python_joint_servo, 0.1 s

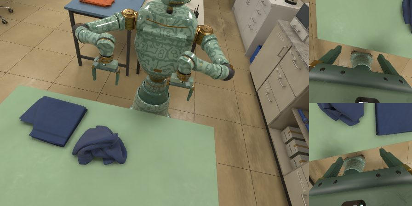R joints 89 49 -68 106 127 -128 99, 503 -253 1051, 14 -1 -99, 1 -100 1, 110. L joints 86 30 -64 102 130 -140 119, 504 140 1050, 14 1 -99, -1 -100 -1, 110. Torso joints 319. Base. Camera 1237 31 1756, -68 0 -74, -16 98 14
right.servo_j([1.555, 0.862, -1.182, 1.849, 2.221, -2.237, 1.721])
right.gripper.move(0.110)
left.servo_j([1.504, 0.528, -1.117, 1.778, 2.263, -2.445, 2.075])
left.gripper.move(0.110)
torso.move(0.319)
base.move(0.000, 0.000, 0.000)

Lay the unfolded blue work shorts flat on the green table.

right.servo_j([1.558, 0.864, -1.184, 1.854, 2.224, -2.238, 1.726])
left.servo_j([1.504, 0.532, -1.117, 1.783, 2.265, -2.444, 2.076])
base.move(0.021, -0.040, -0.002)
